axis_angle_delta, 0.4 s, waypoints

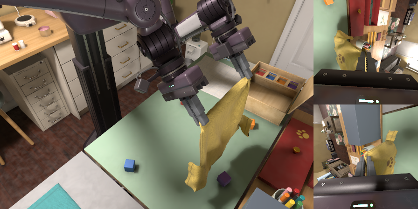R 635 -56 357, 68 9 -73, -72 -10 -69, 5. L 603 167 357, 68 9 -72, 72 10 69, 3. Base. Camera 832 -352 759, -54 44 -72, 64 77 -1

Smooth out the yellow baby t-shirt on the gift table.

right position: -2.8 -0.5 -1.9; rotation: -0.19 0.98 -0.03 1.5; gripper: 0.7
left position: -2.7 -0.5 -1.9; rotation: -0.02 1.00 -0.01 1.7; gripper: 0.1
base: 0.0 0.0 0.0
